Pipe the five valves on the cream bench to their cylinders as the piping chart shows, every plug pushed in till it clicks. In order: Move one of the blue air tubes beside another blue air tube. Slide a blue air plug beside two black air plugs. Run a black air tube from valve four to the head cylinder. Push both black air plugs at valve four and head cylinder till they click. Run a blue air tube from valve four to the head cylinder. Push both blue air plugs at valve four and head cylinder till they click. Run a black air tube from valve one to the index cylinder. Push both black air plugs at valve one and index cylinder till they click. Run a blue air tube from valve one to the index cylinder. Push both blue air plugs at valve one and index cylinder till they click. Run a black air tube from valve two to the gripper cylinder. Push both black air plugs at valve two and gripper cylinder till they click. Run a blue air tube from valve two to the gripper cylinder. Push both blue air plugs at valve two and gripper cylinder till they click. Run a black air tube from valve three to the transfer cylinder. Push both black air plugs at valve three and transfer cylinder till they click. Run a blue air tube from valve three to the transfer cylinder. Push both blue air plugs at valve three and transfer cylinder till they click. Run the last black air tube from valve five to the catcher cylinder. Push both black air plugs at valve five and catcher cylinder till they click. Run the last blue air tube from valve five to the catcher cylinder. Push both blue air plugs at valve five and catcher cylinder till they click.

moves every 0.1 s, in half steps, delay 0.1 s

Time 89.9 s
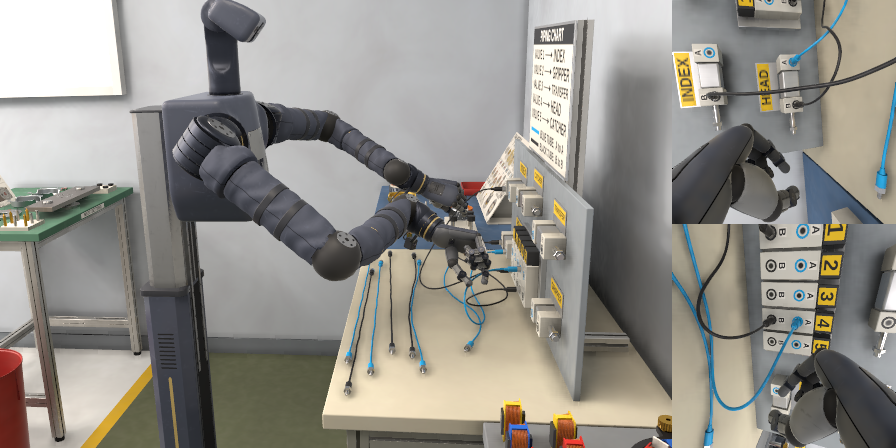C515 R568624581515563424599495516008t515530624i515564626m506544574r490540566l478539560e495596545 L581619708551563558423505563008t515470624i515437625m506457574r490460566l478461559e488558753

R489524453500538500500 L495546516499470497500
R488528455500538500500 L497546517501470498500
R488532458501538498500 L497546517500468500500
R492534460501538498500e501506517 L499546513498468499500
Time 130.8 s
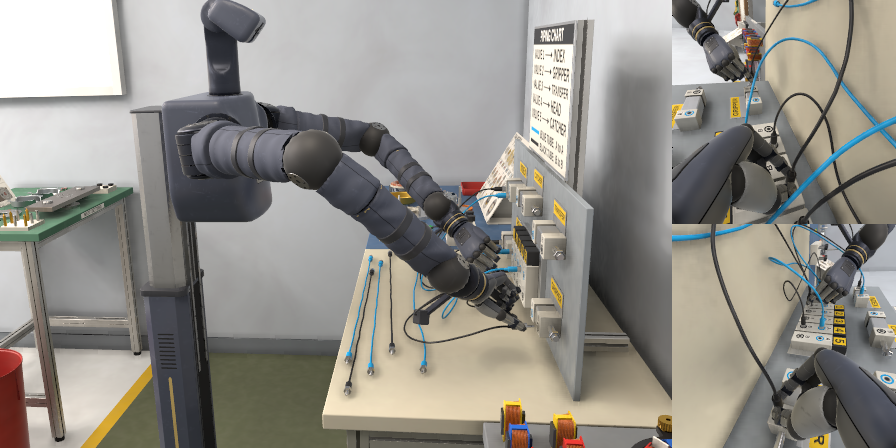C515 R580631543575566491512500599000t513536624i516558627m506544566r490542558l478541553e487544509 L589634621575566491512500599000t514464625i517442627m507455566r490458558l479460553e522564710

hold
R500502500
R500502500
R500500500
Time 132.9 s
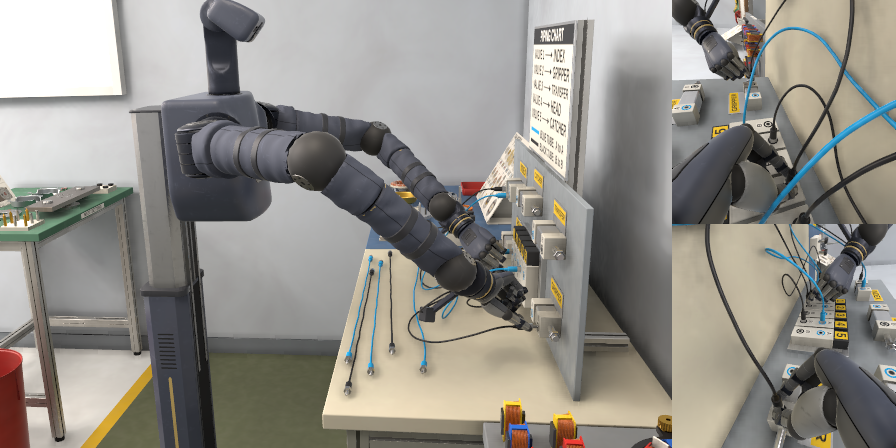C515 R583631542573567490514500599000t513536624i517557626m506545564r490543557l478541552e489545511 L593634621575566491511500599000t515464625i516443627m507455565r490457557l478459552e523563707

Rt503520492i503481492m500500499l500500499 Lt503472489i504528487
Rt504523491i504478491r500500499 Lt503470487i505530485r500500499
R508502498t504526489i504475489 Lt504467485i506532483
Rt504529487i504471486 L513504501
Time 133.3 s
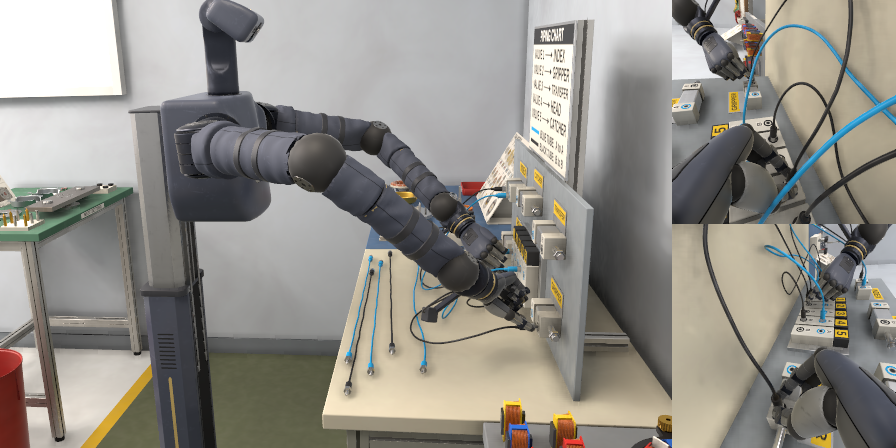C515 R584631542573567490514499599000t512537624i516557626m506545563r490543556l478542551e490546512 L593634621575566491511500599000t515464625i516444626m507455563r490457556l478458551e523563706

Rt505530486i506470485 L516504500
L519504500
hold
hold
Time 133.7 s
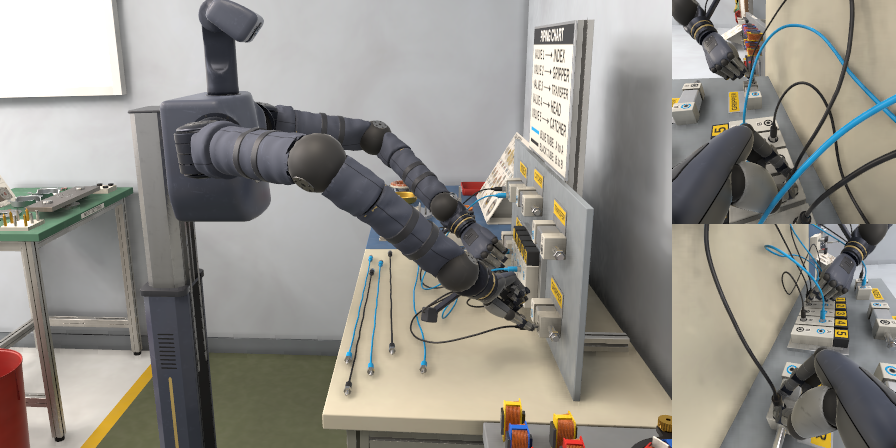C515 R584631542574567490514500599000t512537624i516557626m506545563r490543556l478542551e490546512 L594634621575566491511500599000t515464625i517444626m507455563r490457556l478458551e523562706

R503504499498490496500t504523491i504477490 L507504504501508498500i505531484
R497504498498480492500t501508498i501492498e494512491 L497504505500514496500t502475490i504523489m500500502r500501502l500501501
Rt500499500i501501500 L497506505500512496500t501492496i501506496m499500504r500501504l500501503
R498502499501494498500t500498500i500502500 Lt500503499i499495499m499501509r500501506l501503506
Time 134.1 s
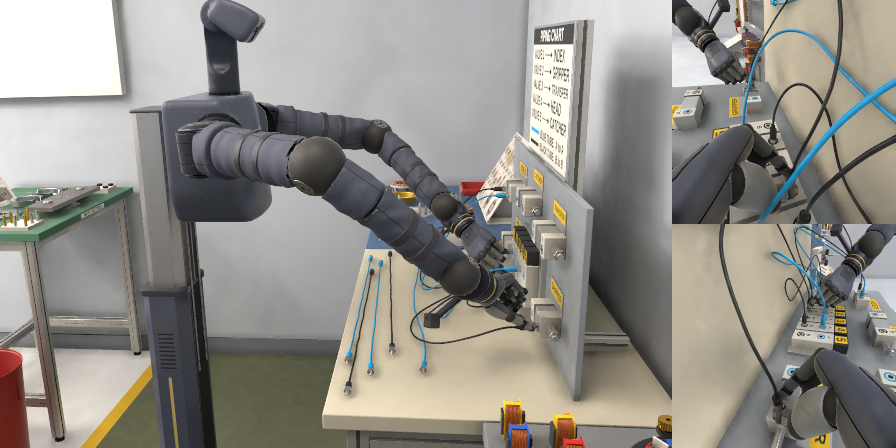C515 R584632542576564496506500600000t512537624i516558627m506545563r490543556l478542551e489547511 L593634621575564487517500599000t514464625i516444626m507455564r490458557l478459552e523562707

Rt500497500i500502500 Lt501505499i499494499r500501505l501502507
Rt500496500i500503500 L498502499t501506500i499494499r500500502
Rt502494500i500505499m500498503r500500503l501498504 Li499496500m500500502r500500502
Rt502496500i499503499m500499504r500499504l500499503 Lt501503501i500499501m500500502r500500502
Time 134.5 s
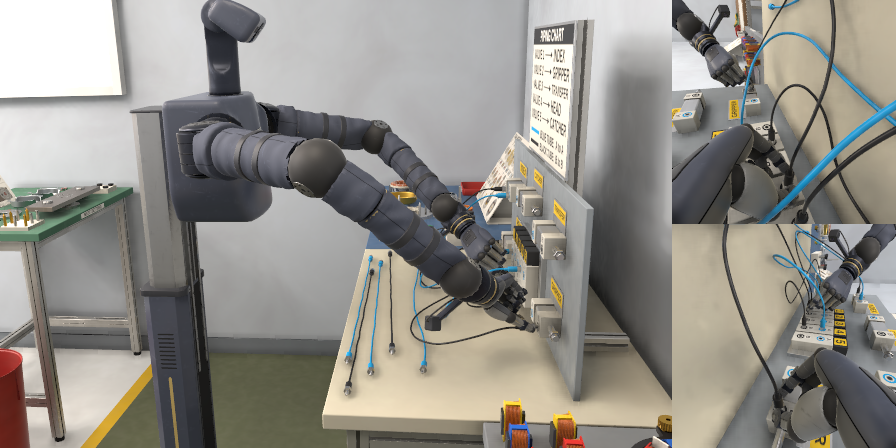C515 R584632542577564497504500600005t512533624i516561627m506545563r490543556l478542551e489548511 L593635621575564486519500598007t515469624i515437625m506456572r490459563l479461559e523562707

Rt502499500i499501499m500499508r500498507l501498506
R499498502t502506500i500494500m500500509r500498507l501499506 Lt500496500i500503500r500501502
Rt501505500e498502496 L500498500t500494500i501506500r500501502
Rt501505500i501494500 Lt500494500i501506500
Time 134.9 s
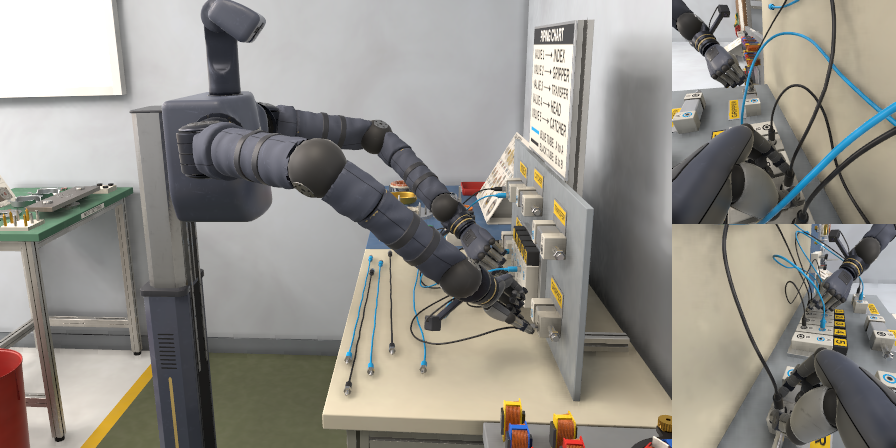C515 R584632542577564497505500600002t515534624i516560626m507543574r490540565l479539559e489548510 L593635621576564486519500598005t515468625i516439626m506456574r490460565l479461559e523562707

Rt500502500i500495500r500500501 L503500499499500502500t500495500i501506500
Rt501510497i502488496m500500499r500500499l500500499 Lt500498499i500503499
Rt503520492i504478490m500500497r500500497l500500497 L500500500t501487496i502514495m500500499r500500499l500499499
R502500501t504528487i506472485 Lt502476491i504524490m500500497r500500497l501500498
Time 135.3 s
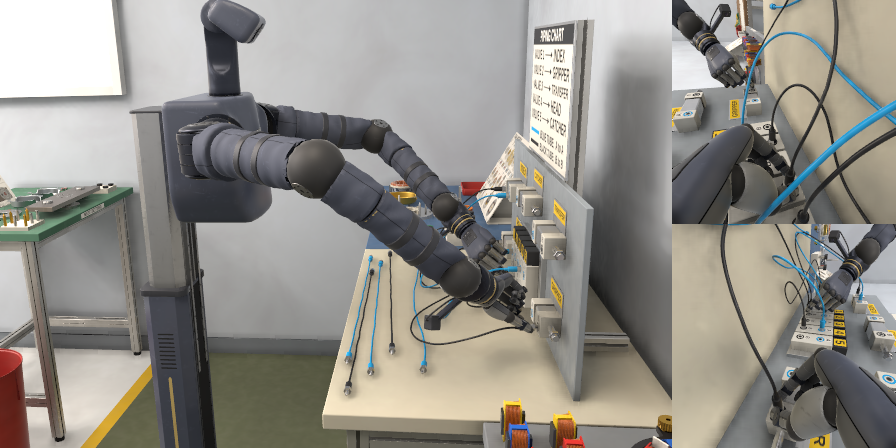C515 R584632542577564497504500600000t515535624i516557626m506543574r490540565l479539559e488548510 L593635621575564486519500598002t516466625i516442626m506456574r490460566l479461559e523561707

R504500500t503527488i505473486m500500497r500500497l501501497e498506499 L504500500t503470487i506529486l501500497e498500499
R507498500m500500497r500500497l501501498e500508500 L507498500m500500497r500500497l501500497e501498494
R511498497m500500497l501501498e503508502 L512498500m500500497r500500497e504494490
R515500498i505473487m500500497r500500497l500500498e504508505 L517500499m500500497r500500497l500500498
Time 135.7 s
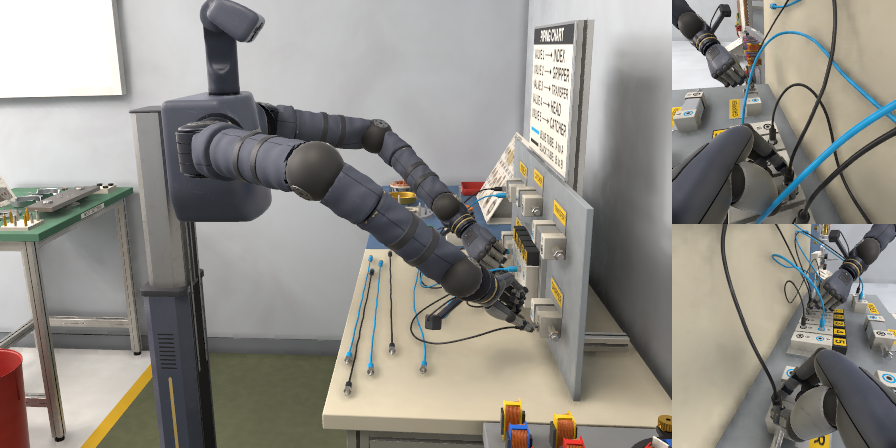C515 R584631542577564497504500600000t515536624i517556625m507544570r490540561l479540555e488549510 L593634621575565486519500598000t516464624i516444626m506456571r490460562l479461556e524561707

R518500497e504508505 L522500499m500500497r500500497l500500498
R522500495500502500500m500500497r500501497l500500498e506508506 L523500500
R525502494e511508509 L525500501m500500497r500499497l500499498
R528502493e511510509 L529500502
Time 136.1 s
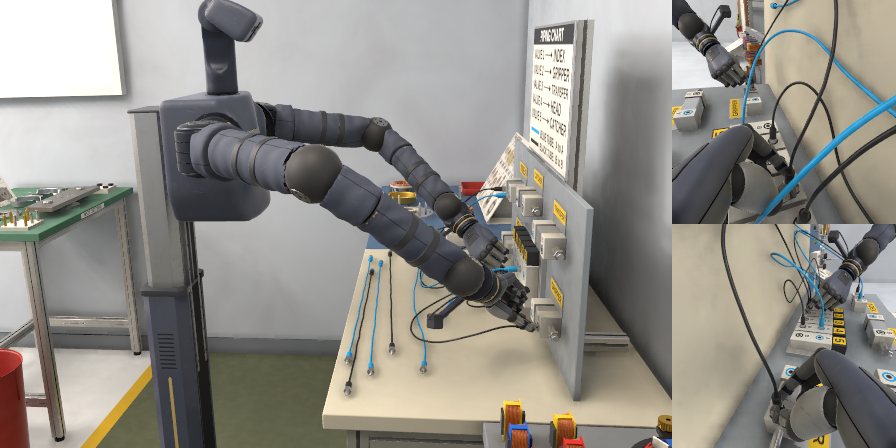C515 R585631542576565497505499600000t517536624i516557625m507544567r490541558l479540553e489550511 L594634621575565485519500598000t518464624i516444626m506456568r491460559l479461554e524560704

R530502493m500500497r500501498l500501499e506508509 L532500501
R529504492e507512507 L532502501m500500497r499499499l500499499
L527502502
R520504494t501526489m500501499r499501499l500501499 L524502503
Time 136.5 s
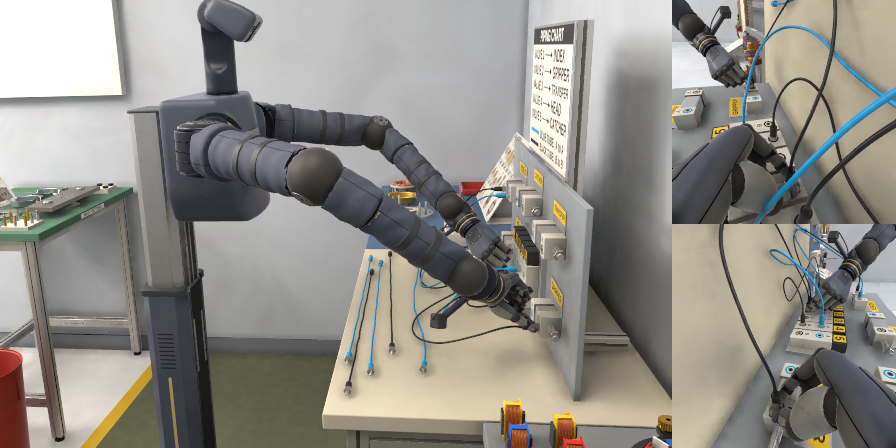C515 R586631542576565497504499600000t518537624i516557625m507544564r490542556l478541552e489552511 L596634621575565485519500598000t519464624i516444626m506456564r490459557l478459552e525559702

R512504496 L513502501m500499499r500499499l500499499
R502504497 L503502502
R496504500e487506487 L496502502
R493502500e484504488 L493500503
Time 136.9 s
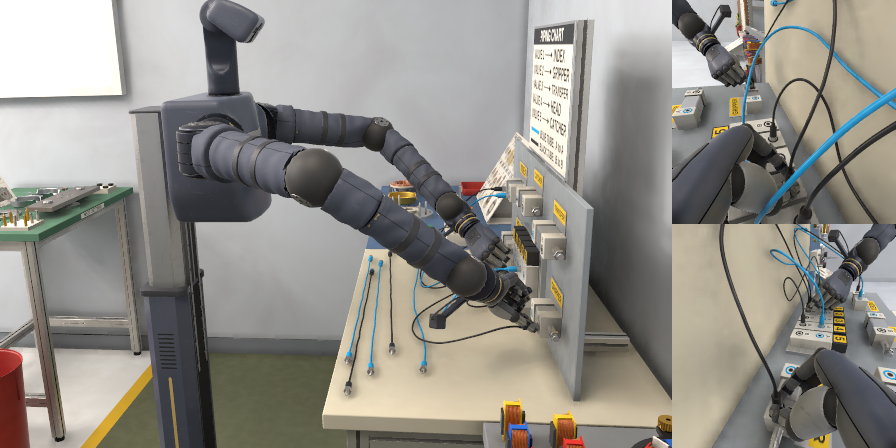C515 R586631542576564497505500600000t517536624i516557626m507545563r490543556l478542551e488552510 L595634621575565485519500598000t518464624i516444626m506455563r490458556l478458551e525560704

R493502500e493506493 L494500501
Rt502523491i505476489
Rt502525489i505473487
Rt503527488i506472486
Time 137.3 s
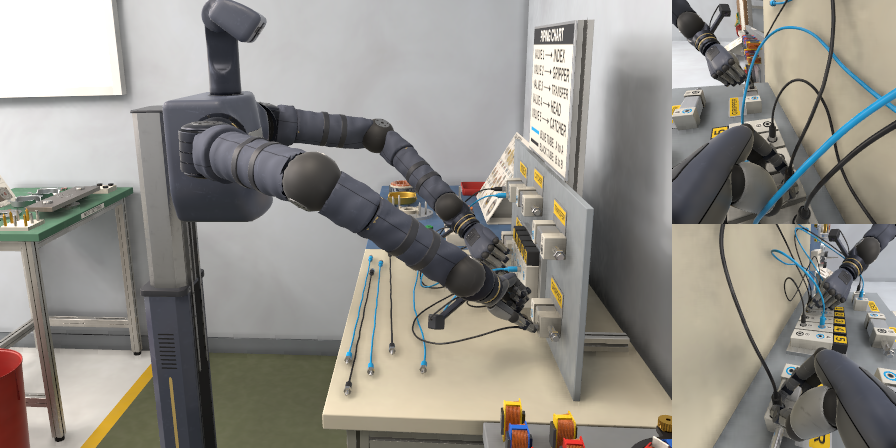C515 R586631542577564496505500600000t516536624i516557626m507545563r490543556l478542551e486553509 L595634621575564486519500598000t516464624i516443626m506455563r490458556l478458551e524561706

Rt502519493i504480492 Lt502472488i506528486r500499500
R497500501t501506498i501494498 L497498501t501481492i504519491m500500502r500500502l500501501
R496498500t500499500i499501500 L496496500t499495498i501504498m500502507r500501506l501502505
R487488502500502500500t499498500i495502500 L487484499500498500500t499505500i499494500m500501507r500503506l500501505
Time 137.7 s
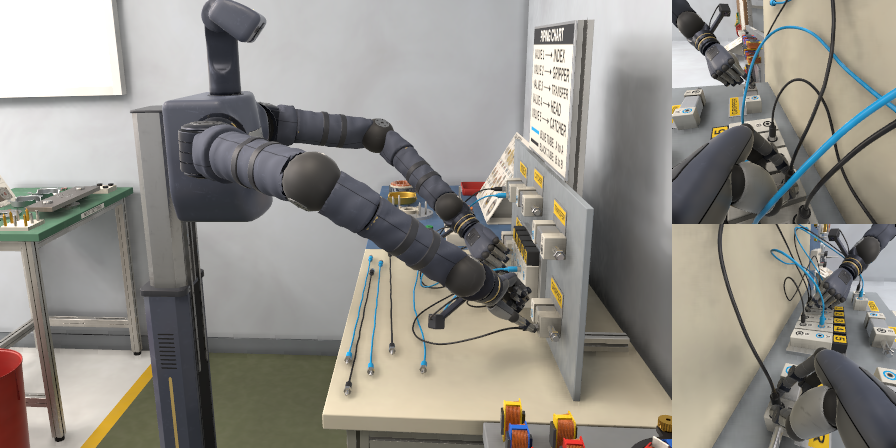C515 R586631542577564496505500600001t516536624i520558626m507545563r490543556l478542551e486553509 L595634621575564486519500598000t517464624i520443626m506455564r490458557l478459552e524561706

R482474503500506500500t501497500i499503500 L472468497498494499500t499506500i495493499m500502508r500501507l500501504
R474464505500518500500t500496500i498504499m500500501 L454450491498482499500t499506500i497494499m500500506
R471462506501530498500m500500502r500497503l500499501 L442442491500472500500i498497500m500500503r500500502l500500502
R467468508501536498500m500499507r500498506l501498505 L435438495498464499500t500501500m500499501r500500501
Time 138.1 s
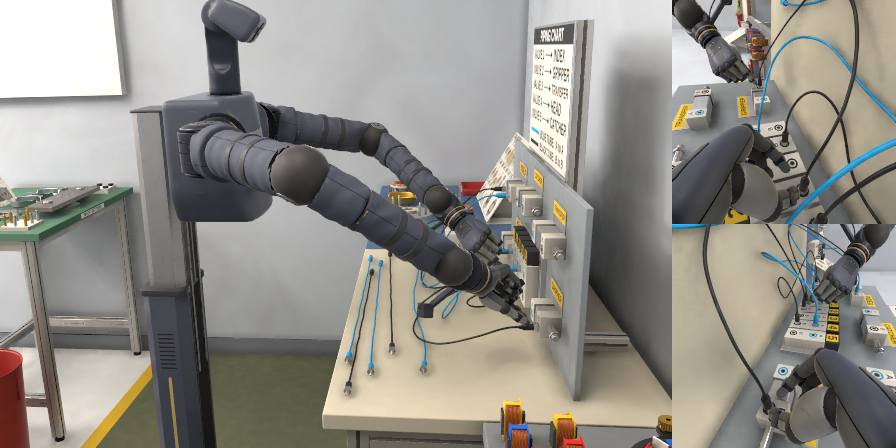C515 R581625543576564487518499598007t516531624i515562625m507545564r490542556l478542551e479549503 L587625620576565495507500600010t515471624i515436625m506457574r490460565l478460557e520567714

R464478506501538498500t499499500m500499504r500499505l500498504 L431440505499462497500t500499500i500501500r500500501l501500502
R460484504501538498500m499499507r500500507l501499506 L432446526499460497500i500501500
R458488500501538498500m499500505 L433452548498460499500e482508529
R457492502501538498500m500500505l501499504 L435458564498460499500l500501501
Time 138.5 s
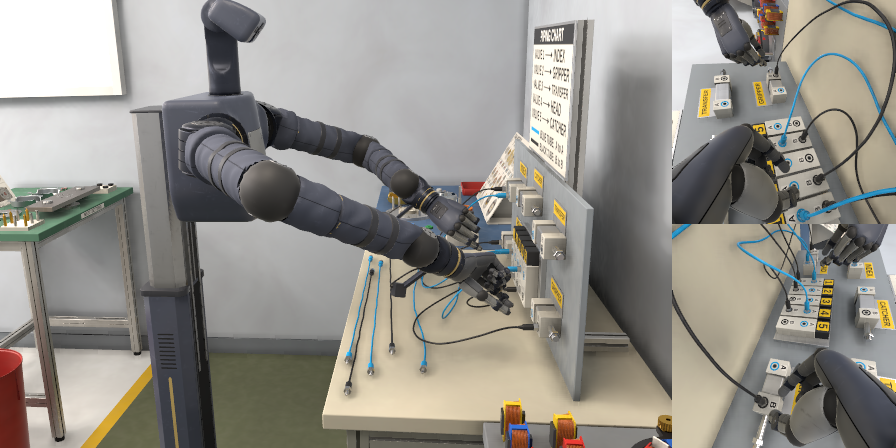C515 R573622543571564469541498591008t515531624i515564625m506543570r490540563l478540557e471554498 L574615624576564513482502598009t515470624i515436625m506456574r490460566l479460559e516573718

R457496502501538498500r500500502 L442460572499460497500
R458502503501538498500 L445466579498460499500
R460506501501538498500 L446474584500460500500
R460508501499538497500 L449484591500460500500
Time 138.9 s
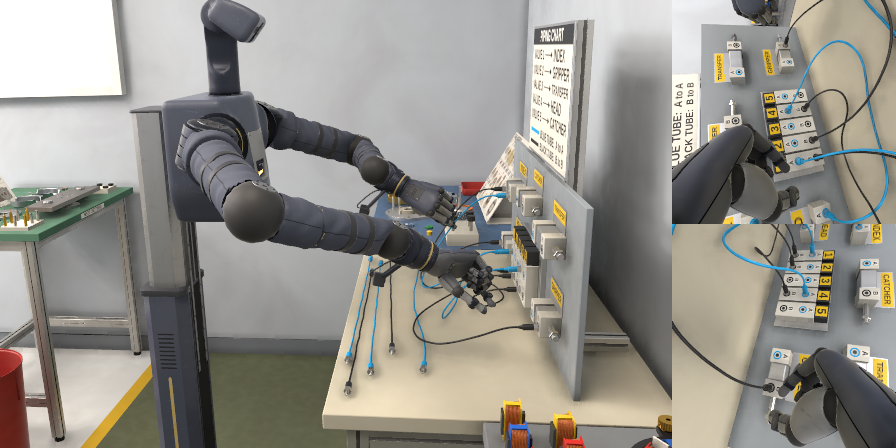C515 R564621542560564451565497576008t515530624i515564625m507543574r490540566l479539560e464561496 L561606641570563533454504589009t515470624i515436625m506456574r490460566l478461559e511574726

R460510501498538499500e513518510 L451496595500460500500e473500537
R461512502500538500500e519518511 L457508598500462500500e467498538
R461514502501538498500e521522515 L464520597500462500500e463502541
R462518500501538498500 L470532599500462500500e456506541
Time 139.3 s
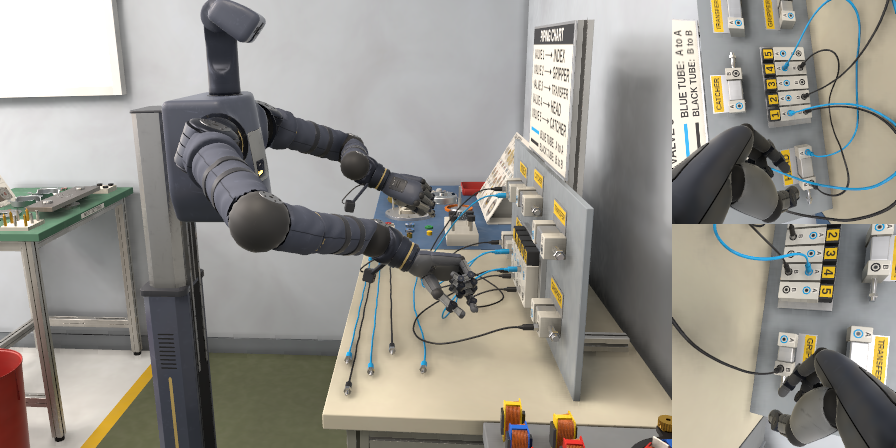C515 R554623542545563437583496555008t515530624i515564625m507543574r490540566l479539560e466566498 L551605662559563550432506573009t515470624i515436625m506456574r490460566l478461559e505574735

R465520500500538500500 L474540596500464500500e454504540
R465522500500538500500 L478548597500464500500
R467524501500538500500 L482552595500466500500
R469526500501538498500 L489558591500466500500
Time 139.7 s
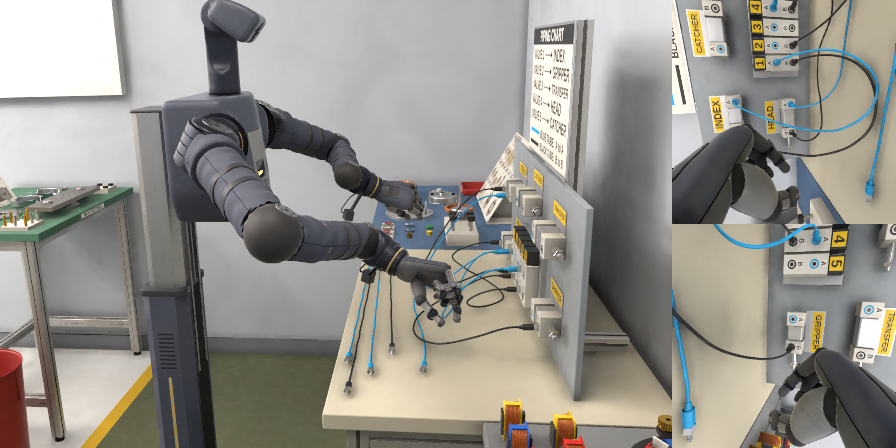C515 R546628541526564428595494530008t515530624i515564625m507543574r490540566l479539560e470572502 L545614683544564564415507552009t515470624i515436625m506456574r490460566l478461559e494575744

R472530499500538500500 L499566582500466500500
R473532498500538500500 L518574555500468500500
R478532498500538500500 L534578528500472500500e518534471
R480536497500538500500 L540574503498476499500e532538456
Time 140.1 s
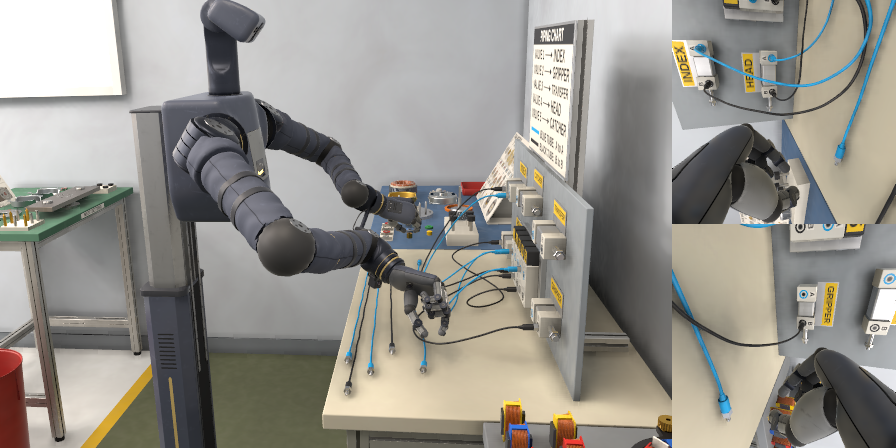C515 R539634541506564424600493502008t515530624i515564625m507543574r490540566l479539560e475580508 L546629699527564572405507530009t515470624i515436625m506456574r490460566l478461559e488577748

R485538498501534498500 L537564490499480497500
R489534498499522497500 L522552490500488500500
R493530500498510499500 L510538495500494500500
R496516500 L503520499
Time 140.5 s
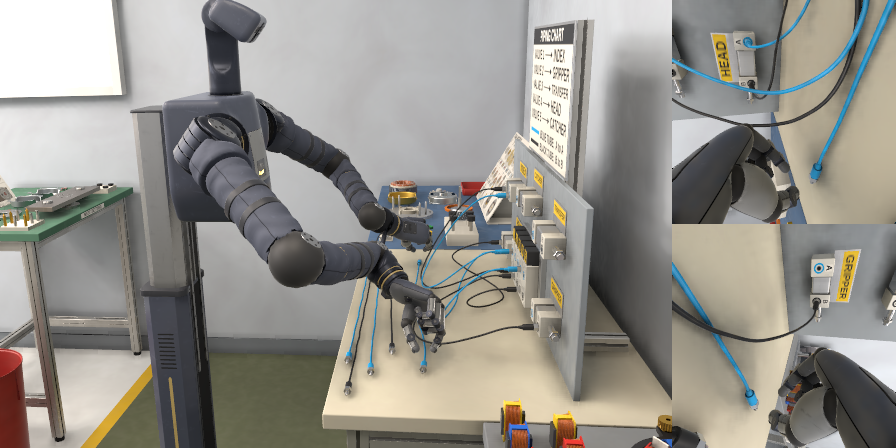C515 R536641541491564424598492481008t515530624i515564625m507543574r490540566l479539560e478587514 L552642698518564575402507518009t515470624i515436625m506456574r490460566l478461559e493585739

hold
R500500500
hold
R500502500 L500500500
R500512500 L500510500
R501522498 L500522500
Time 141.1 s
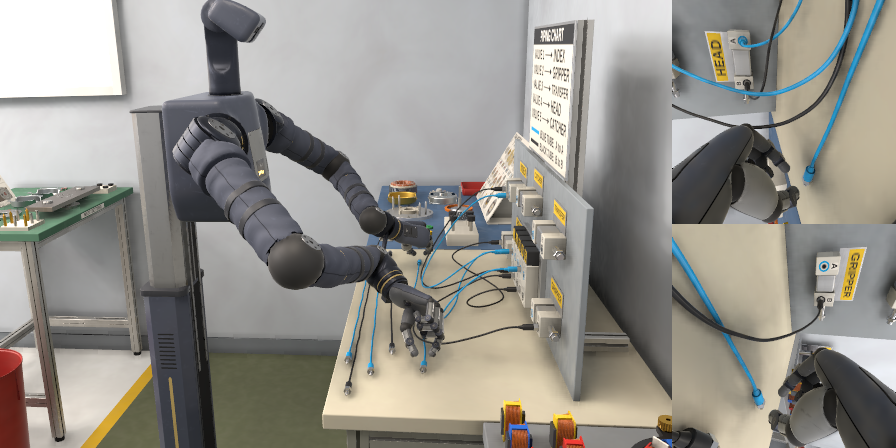C515 R535643541490564424598492481008t515530624i515564625m507543574r490540566l479539560e478588515 L553643698518564575402508517009t515470624i515436625m506456574r490460566l478461559e494587738

R501530498 L498528499
R501532498e501506506 L500530500
R500526500 L500526500
R500518500502500501500 L500518500
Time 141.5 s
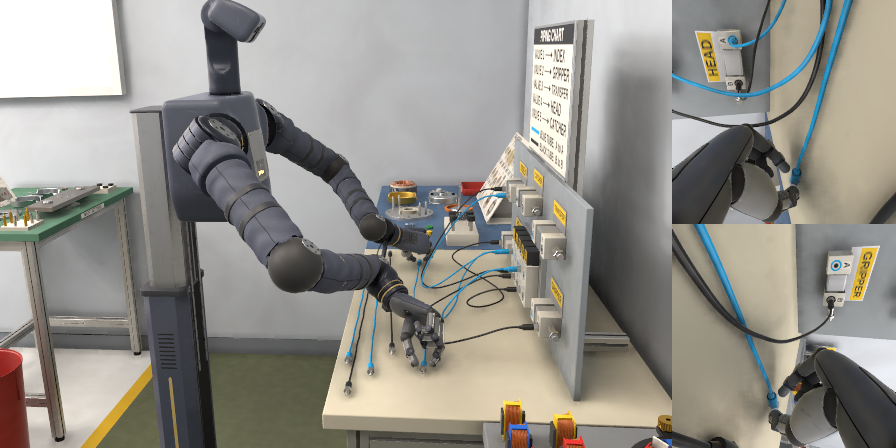C515 R535649541490564424598492481008t515530624i515564625m507543574r490540566l479539560e478590517 L552649698518564575402508517009t515470624i515436625m506456574r490460566l478461559e493589737

hold
Rt504499501 L499510502t504501501
Rt505499501 Lt505501501i500501500
Ri500499500 Lt506501501
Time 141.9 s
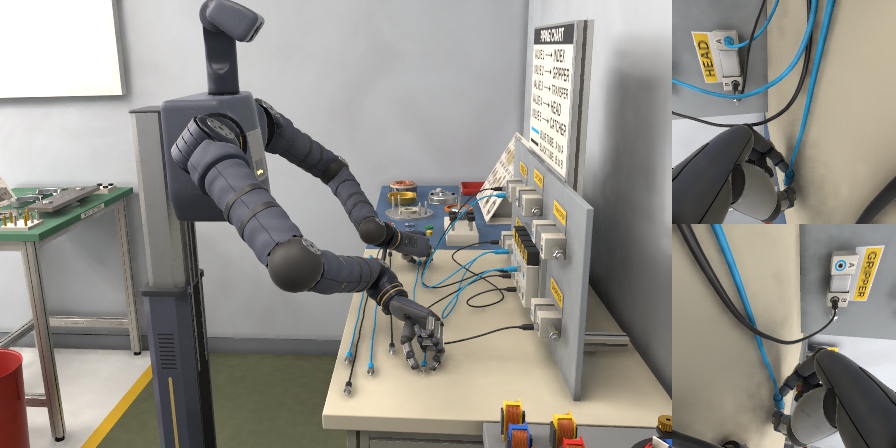C515 R535650541490564424598492481007t512532624i515564625m507543574r490540566l479539560e478590517 L552650697519564575402508517008t511469624i515436625m506456574r490460566l478461559e493590736

Rt505503501i501495500 Lt505497501i501505500
Rt504503501 Lt504496501i501506500
Rt504504501i501494500 Lt504495501
Rt503506500i501492499 Lt504493500i501508499
Rt503507499i501491499 Lt504492499i501509499
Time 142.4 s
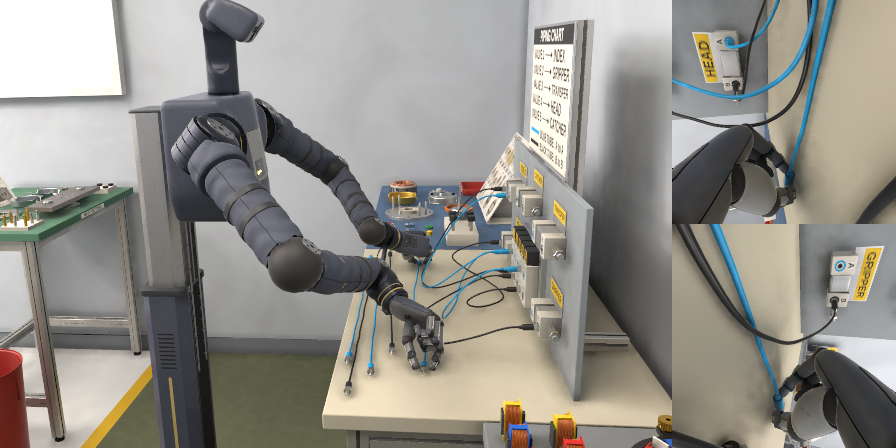C515 R535650541490564424598492481005t511533625i515563626m507543574r490540566l479539560e478591517 L552650697519564575402509517005t511467625i515437626m506456574r490460566l478461559e493590736

Rt503508499i501490499 Lt504492499i502509499
Rt503503500i501492499 Lt503497499i501507498
Rt503506498i502490497r500500499l500500499 Lt504491498i502512497m500500499r500500499l501500499
Rt504511496i503485494m500500497r500500497l500500498 Lt504485495i503518494m500500497r500500497l501500497
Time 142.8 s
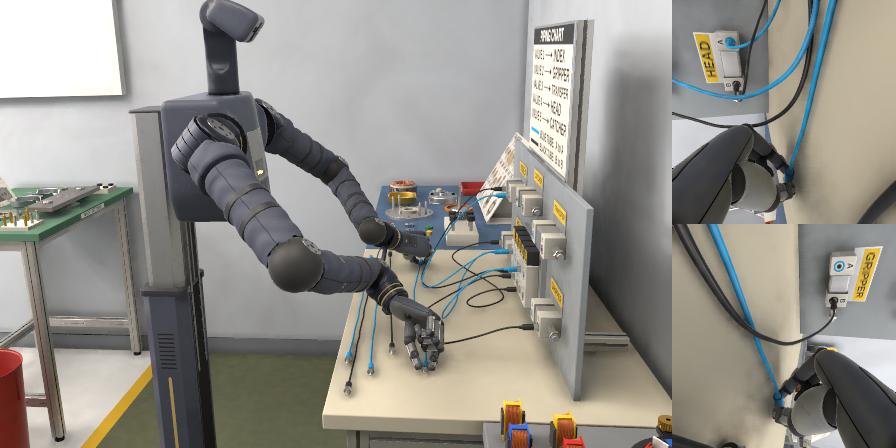C515 R536650541491564424598492481000t512537625i515561627m507543574r490540566l479539560e478590517 L553650697519564575402509518000t512463625i515438627m506456574r490460566l478461559e493590736

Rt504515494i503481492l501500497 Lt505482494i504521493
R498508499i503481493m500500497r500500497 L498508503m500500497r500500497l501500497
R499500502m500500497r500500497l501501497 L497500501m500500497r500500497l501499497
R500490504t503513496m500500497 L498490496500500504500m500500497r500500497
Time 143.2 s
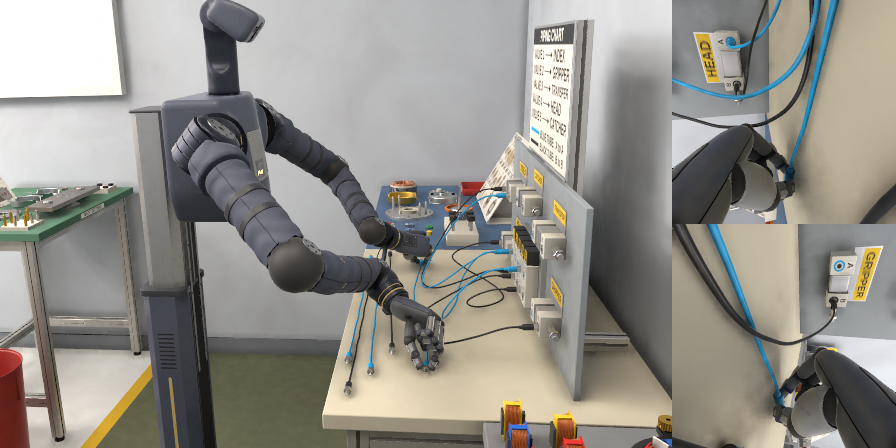C515 R536650541491564424598492481000t513539624i515560626m507544571r490540563l479539557e478590517 L553650697519564575402509517000t513460624i516439627m506456571r490460563l479461556e493590736

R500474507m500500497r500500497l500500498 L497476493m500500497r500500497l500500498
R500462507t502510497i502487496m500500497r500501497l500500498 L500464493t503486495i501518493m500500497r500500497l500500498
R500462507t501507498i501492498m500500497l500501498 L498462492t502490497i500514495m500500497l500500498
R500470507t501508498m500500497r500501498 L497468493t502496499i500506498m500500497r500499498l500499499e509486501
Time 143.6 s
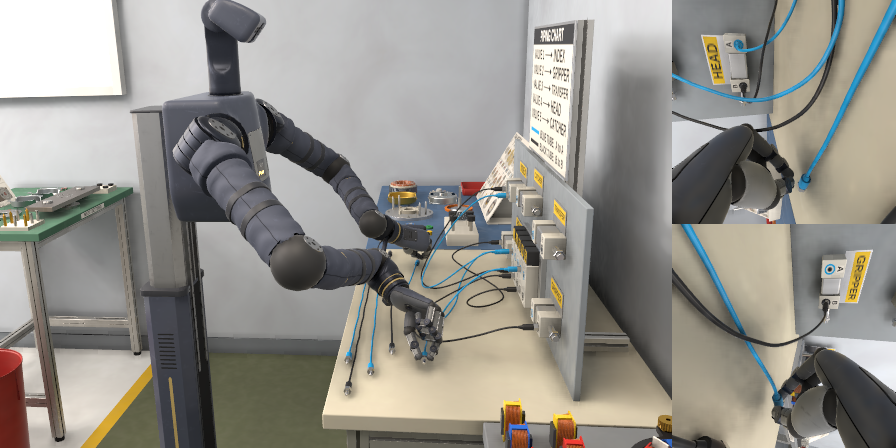C515 R536644542490565424598493481000t513537624i516559626m507544567r490540559l479539554e479589517 L552644696518564574402508518000t514456623i517447625m506456567r490460559l479460553e494589737

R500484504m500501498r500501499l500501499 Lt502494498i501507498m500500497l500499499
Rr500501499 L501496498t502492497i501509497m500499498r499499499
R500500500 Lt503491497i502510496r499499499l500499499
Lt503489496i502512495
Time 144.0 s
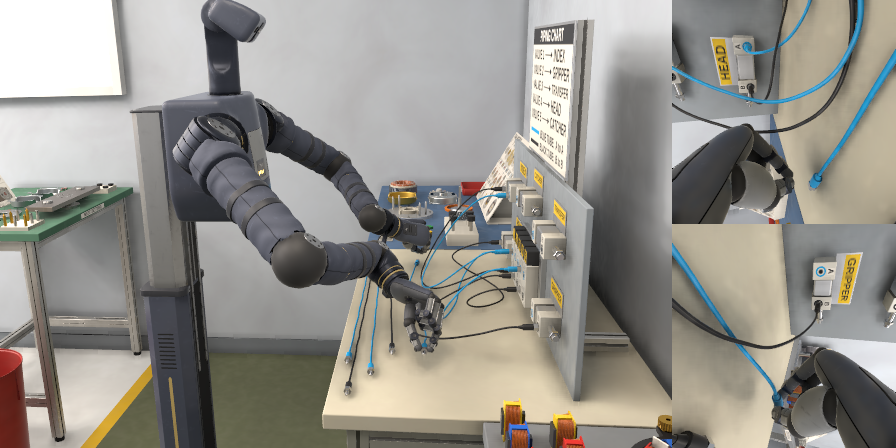C515 R536641543490565424598493481000t513537625i516559626m507545564r490542558l478541553e479588516 L552641695518564575402507518000t513457623i516447625m507455564r490459558l479459552e495587737

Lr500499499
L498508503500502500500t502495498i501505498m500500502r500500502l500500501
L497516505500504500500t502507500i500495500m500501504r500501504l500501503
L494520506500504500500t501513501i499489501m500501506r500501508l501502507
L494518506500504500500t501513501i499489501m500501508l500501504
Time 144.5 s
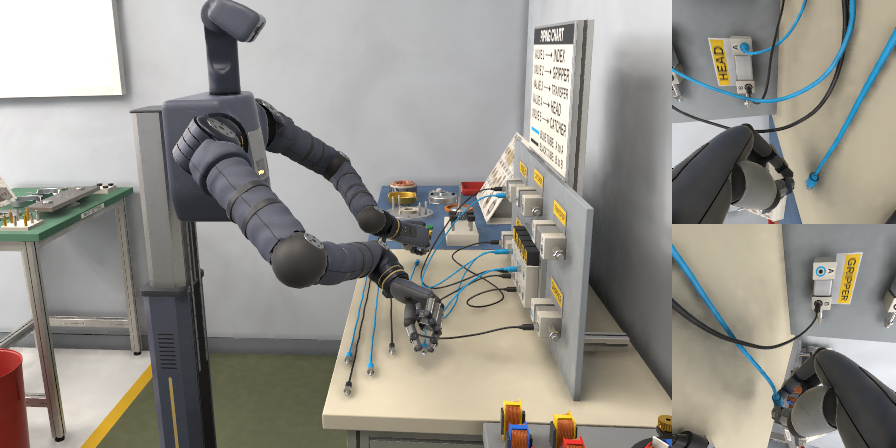C515 R536641543490565424598493481000t513537625i516559626m507545564r490542558l478541552e479588516 L552643696519564574402507519000t514458623i517446625m507455565r490459559l478459553e494587737

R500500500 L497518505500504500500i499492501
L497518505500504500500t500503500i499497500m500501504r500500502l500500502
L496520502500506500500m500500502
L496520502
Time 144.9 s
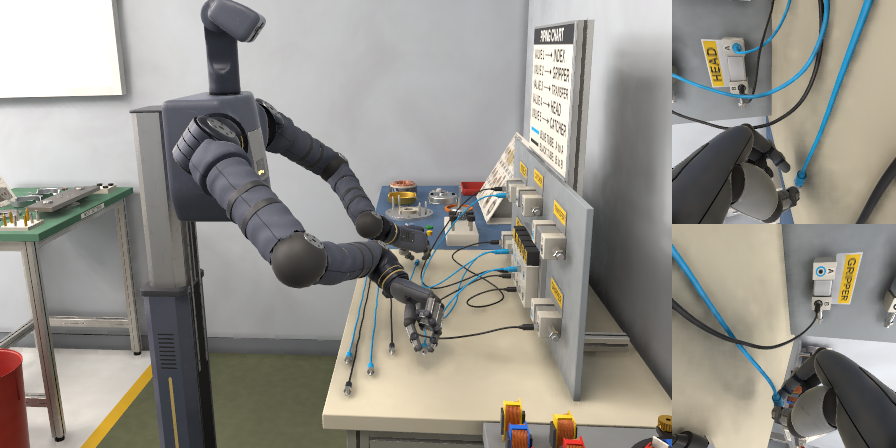C515 R536641543490565424598493481000t513537625i516559626m507545564r490542558l478541552e479588516 L551647697521564574403507522009t515470624i516436626m507456573r490459565l478460557e492588738

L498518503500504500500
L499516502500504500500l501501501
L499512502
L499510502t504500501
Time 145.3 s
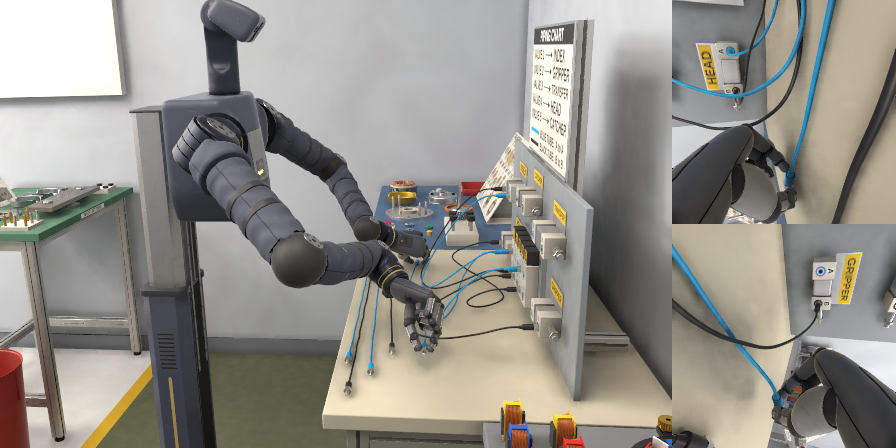C515 R536641543490565424598493481000t513537625i516559626m507545564r490542558l478541552e479588516 L551650697524564573403507525009t512470624i515435626m507456574r490460566l479461559e491588738

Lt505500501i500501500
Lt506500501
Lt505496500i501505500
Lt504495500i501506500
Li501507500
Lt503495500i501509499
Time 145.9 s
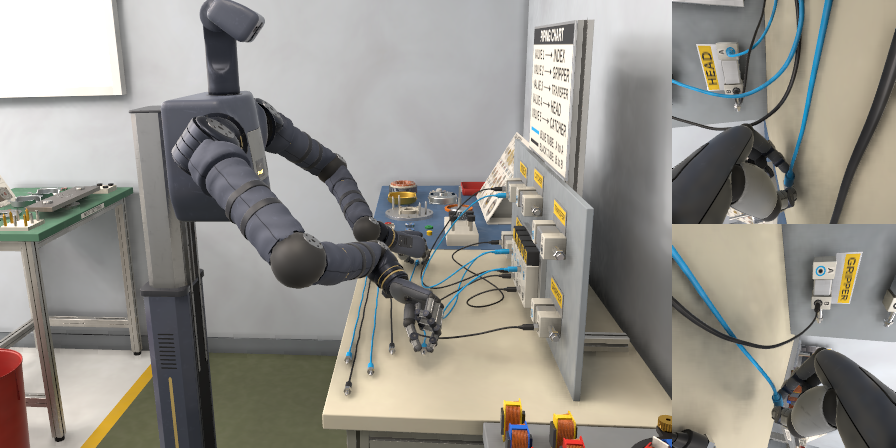C515 R536641543490565424598493481000t513537625i516559626m507545564r490542558l478541552e479588516 L551650697524564573404508525007t512468624i515436626m507456574r490460566l479461560e491589738

Lt503495500i501510499
Lt503495500i502511499
Lt503495500i502511498
Lt503496499i502511497
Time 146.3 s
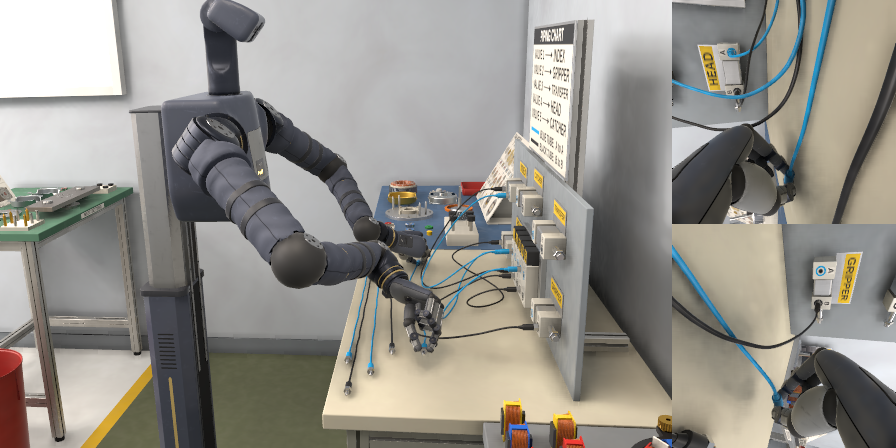C515 R536641543490565424598493481000t513537625i516559626m507545564r490542558l478541552e479588516 L551650697525564573404508525001t512464625i515439627m507456574r490460566l479461560e491589738

Lt504491497i503516495m500500497r500500498l500499498
Lt504486494i504521492r500500497l501500497
L495510504t504486495m500500497l501500497
L494502501t504485495i504522492m500500497r500500497l501500497
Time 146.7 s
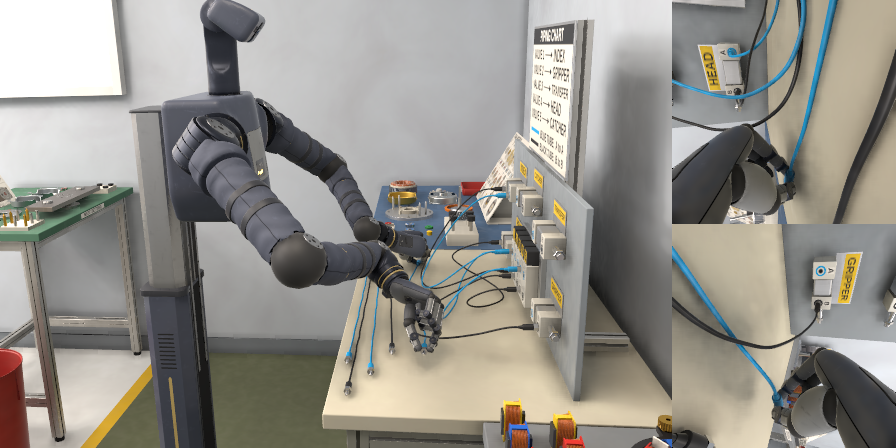C515 R536641543490565424598493481000t513537625i516559626m507545564r490542558l478541552e479588516 L551650697525563573404509525000t513463624i515441627m507456572r490460564l479461558e491589738

L492490498t502486496m500500497r500500497
L494478494m500500497l500500498
L498466492500500500500i501519493m500500497r500500497l500500498
L499464490t504488497i500513496m500500497l500500498e510484504
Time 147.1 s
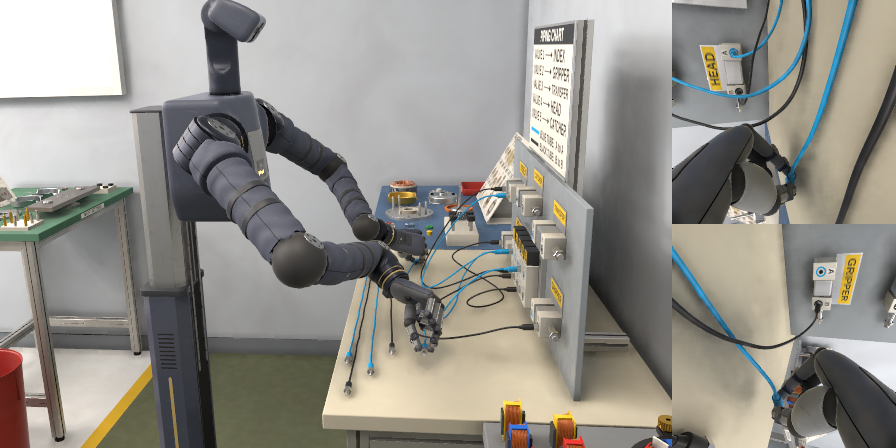C515 R536641543490565424598493481000t513537625i516559626m507545564r490542558l478541552e479588516 L550648696524564573403507525000t512464625i518444627m507456569r490460561l479461555e491588739

L498468492t505491497i500509497m500500497r500499497l500499498
L499482497t505490497i501509497
L500494500m500499499
Lt502490497r499498500l500499500
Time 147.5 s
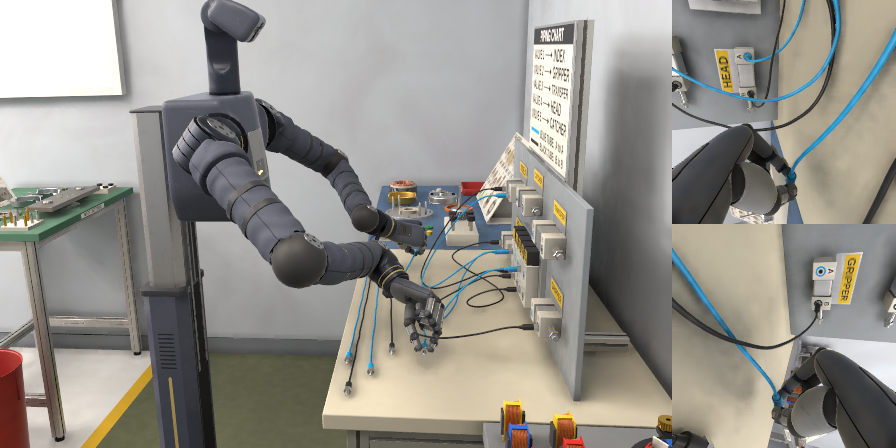C515 R536641543490565424598493481000t513537625i516559626m507545564r490542558l478541552e479588516 L550641695524564573404508525001t514465625i516443627m507456565r490459558l479460552e493586739

Rt500509497m500500501
hold
R505494503500498500500 L492494498
R512484507500496500500 L480486495500502500500
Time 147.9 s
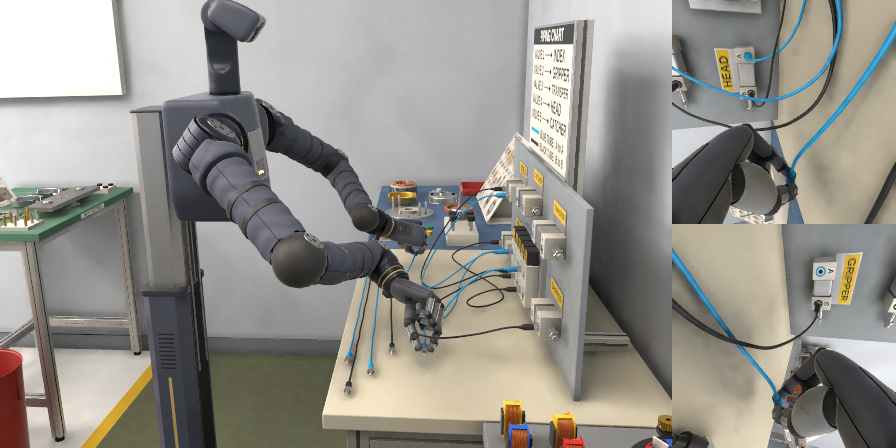C515 R536641543490565424598493481000t512537624i515559626m507545565r490542558l478541552e479588516 L550641695524564573404507525001t514465625i516443627m507455565r490458558l478459552e493585739

R516474512500486500500 L469470490500506500500
R518472513499474502500 L459456482502512501500
R518472513497468501500t502507498r500500501l500500501 L464440471502518501500
R519474514499464502500e496468476 L477426458502524501500t501489497
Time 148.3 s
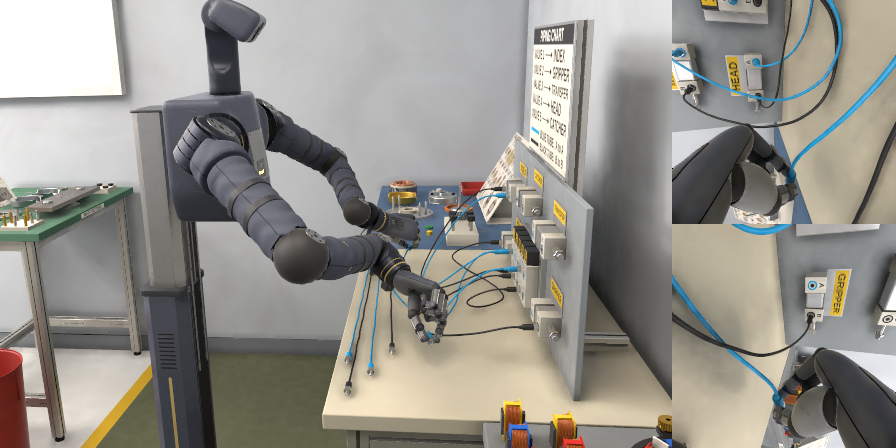C515 R540637545497564423599494491000t512537624i515559626m507545565r490542558l478541552e480585515 L544635693527564572405507530001t514465625i516443627m507455565r489458558l478459552e491584741

R522476514499464502500e494466475 L495418447502526501500t501488496i502512496r500500499
R522476514500464500500t502508498i502491497e490468475 L512420442501526503500t501489497i502511497m500500499l500500499
R524478515502464501500 L526424438501528503500t501491497i501509497m500501500
R527480514501462503500 L535426439502530501500l500500501e538468484
